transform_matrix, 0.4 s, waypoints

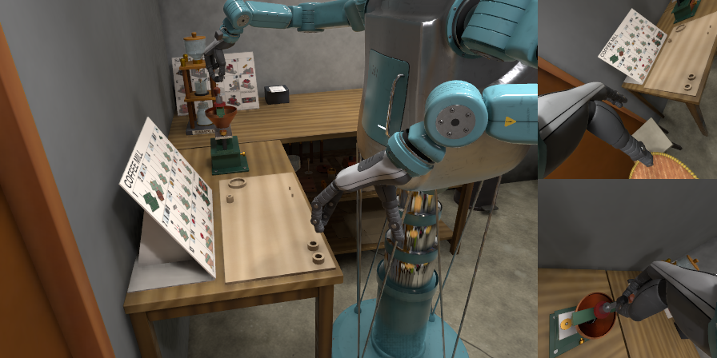R 483 -475 316, 0 0 -100, 64 -77 0, 5, tips 15 33 124, 15 63 125, 7 45 63. L 309 350 241, 0 0 -100, -86 50 0, 96, tips 15 12 123, 21 -106 124, 4 -106 125. Base. Camera 509 822 588, -12 -88 -46, -99 16 -5
right matrix: 0.766 0.642 -0.003 0.483 0.642 -0.766 -0.004 -0.475 -0.004 0.001 -1.000 0.316; gripper: 0.005; thumb: 0.015 0.033 0.124; index: 0.015 0.063 0.125; middle: 0.007 0.045 0.063
left matrix: -0.503 -0.864 0.003 0.309 -0.864 0.503 0.002 0.350 -0.003 -0.002 -1.000 0.241; gripper: 0.096; thumb: 0.015 0.012 0.123; index: 0.021 -0.106 0.124; middle: 0.004 -0.106 0.125
base: 0.000 0.000 0.000

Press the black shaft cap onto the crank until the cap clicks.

right matrix: 0.771 0.636 0.008 0.486 0.636 -0.771 0.003 -0.472 0.008 0.003 -1.000 0.275; gripper: 0.000; thumb: 0.016 0.042 0.122; index: 0.017 0.053 0.122; middle: 0.006 0.045 0.063
left matrix: -0.503 -0.864 0.003 0.309 -0.864 0.503 0.002 0.350 -0.003 -0.002 -1.000 0.242
base: 0.000 0.000 -0.001
